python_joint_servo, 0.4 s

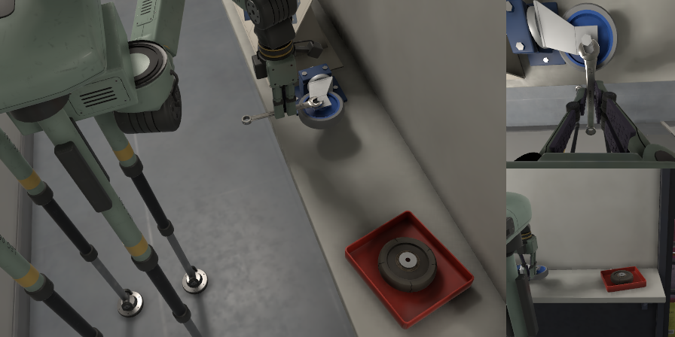R joints -72 110 61 140 56 92 -70, 488 -28 110, 0 0 -100, -5 -100 0, 13. Torso joints 619. Camera 333 -761 863, 5 62 -78, 96 -25 -13
arm.servo_j([-1.262, 1.918, 1.071, 2.444, 0.975, 1.599, -1.230])
arm.gripper.move(0.013)
torso.move(0.619)

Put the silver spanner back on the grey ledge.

arm.servo_j([-1.253, 1.915, 1.102, 2.416, 1.002, 1.602, -1.206])
arm.gripper.move(0.000)
